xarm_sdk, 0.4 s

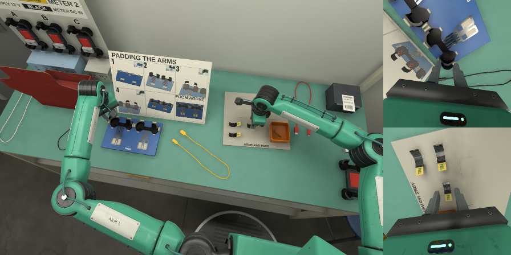R 615 100 54, -1 0 -100, 99 11 -1, 34. L 510 720 81, -1 0 -100, -73 69 1, 28. Base. Camera 145 271 996, 38 9 -92, 20 -98 -1
right.set_servo_cartesian([615.3, 100.4, 53.8, -179.5, -0.3, 96.4])
right.set_gripper_position(264)
left.set_servo_cartesian([510.2, 720.0, 81.2, 179.5, -0.3, -133.3])
left.set_gripper_position(219)
base.move(0.0, 0.0, 0.0)

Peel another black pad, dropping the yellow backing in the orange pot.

right.set_servo_cartesian([615.0, 102.8, 24.4, -179.4, -0.1, 96.1])
right.set_gripper_position(241)
left.set_servo_cartesian([510.3, 721.5, 54.3, 179.6, -0.1, -133.2])
left.set_gripper_position(205)
base.move(0.0, -0.2, 0.0)
